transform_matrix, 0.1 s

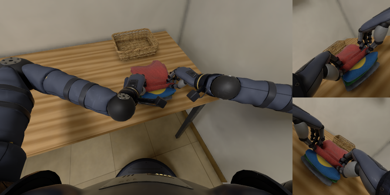R 476 -114 88, 27 32 -91, 81 43 39, 1, tips 19 43 123, 22 61 126, 4 58 125, -12 51 121, -28 54 109. L 447 11 90, 38 -18 -91, -92 4 -39, 1, tips 18 -43 123, 21 -60 126, 4 -57 126, -12 -51 121, -27 -53 109. Base. Head 0 55. Camera 122 0 491, 57 0 -82, 0 -100 0
right matrix: -0.519 0.812 0.266 0.476 0.842 0.432 0.323 -0.114 0.148 0.392 -0.908 0.088; gripper: 0.001; thumb: 0.019 0.043 0.123; index: 0.022 0.061 0.126; middle: 0.004 0.058 0.125; ring: -0.012 0.051 0.121; little: -0.028 0.054 0.109
left matrix: -0.104 -0.919 0.381 0.447 -0.984 0.038 -0.177 0.011 0.148 -0.394 -0.907 0.090; gripper: 0.001; thumb: 0.018 -0.043 0.123; index: 0.021 -0.060 0.126; middle: 0.004 -0.057 0.126; ring: -0.012 -0.051 0.121; little: -0.027 -0.053 0.109
base: 0.000 0.000 0.000
head: -0.002 0.960

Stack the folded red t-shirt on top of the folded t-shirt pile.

right matrix: -0.519 0.813 0.265 0.473 0.842 0.432 0.323 -0.116 0.148 0.391 -0.909 0.086; gripper: 0.000; thumb: 0.017 0.059 0.116; index: 0.021 0.047 0.121; middle: 0.005 0.052 0.122
left matrix: -0.104 -0.919 0.381 0.445 -0.984 0.038 -0.176 0.009 0.147 -0.393 -0.908 0.087; gripper: 0.000; thumb: 0.017 -0.057 0.117; index: 0.020 -0.046 0.121; middle: 0.005 -0.050 0.123
head: -0.002 0.957
